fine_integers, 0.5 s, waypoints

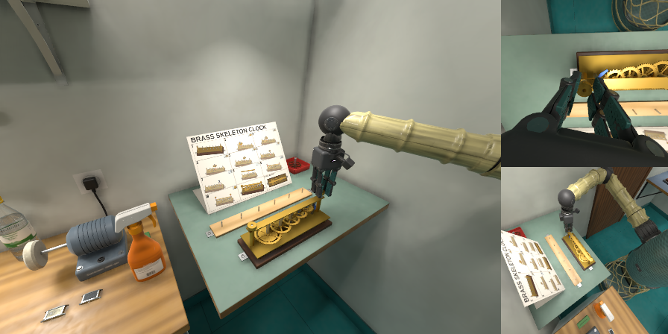R 611 -405 979, -1 0 -100, 2 100 0, 24. Base. Camera 138 -25 1350, 86 -24 -46, -27 -96 0
61087,-40468,97899,-383,-31349,36,2362,0,0,0

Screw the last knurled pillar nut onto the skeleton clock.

61177,-40495,97678,-438,-31359,29,1535,6,3,2
